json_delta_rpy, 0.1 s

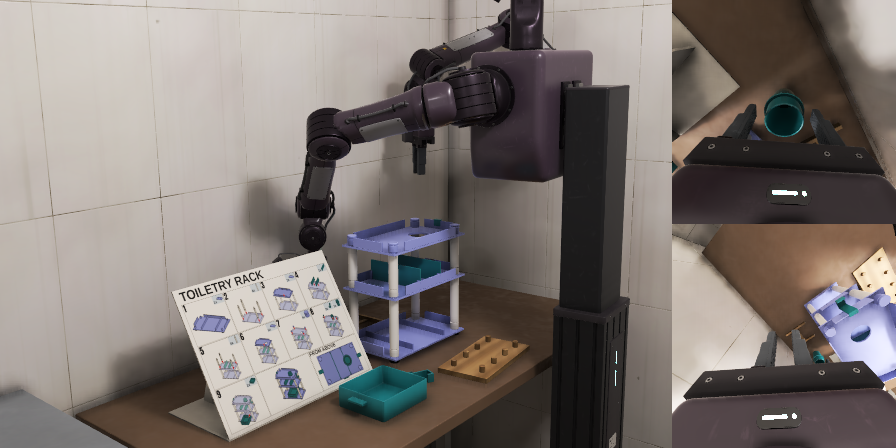R 436 -169 399, 0 0 -100, -79 61 0, 22. L 516 195 69, 0 0 -100, 70 -71 0, 78. Base. Camera -673 1607 685, 61 -77 -20, -79 -62 -3

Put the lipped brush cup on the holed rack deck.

{"left": {"grip": 0.35}}
